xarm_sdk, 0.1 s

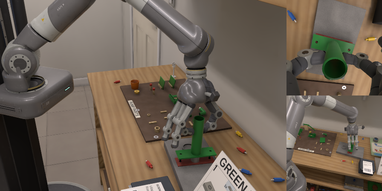R 700 0 141, 14 -18 -97, -75 -66 2, 26, tips 0 -26 157, 30 94 176, 0 23 158, -30 98 175. Camera 818 -793 675, -31 83 -46, 94 35 0
arm.set_servo_cartesian([700.3, 0.1, 141.0, 178.9, -13.1, -48.4])
arm.set_gripper_position(143)
arm.move_thumb(0.0, -26.2, 156.6)
arm.move_index(30.3, 94.0, 176.0)
arm.move_middle(0.0, 22.7, 158.2)
arm.move_ring(-30.3, 98.0, 175.3)

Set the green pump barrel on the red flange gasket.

arm.set_servo_cartesian([699.3, 0.2, 126.9, 178.7, -13.0, -48.4])
arm.set_gripper_position(60)
arm.move_thumb(0.0, -12.2, 150.8)
arm.move_index(30.3, 94.1, 175.9)
arm.move_middle(0.0, 0.0, 147.4)
arm.move_ring(-30.3, 97.6, 175.5)
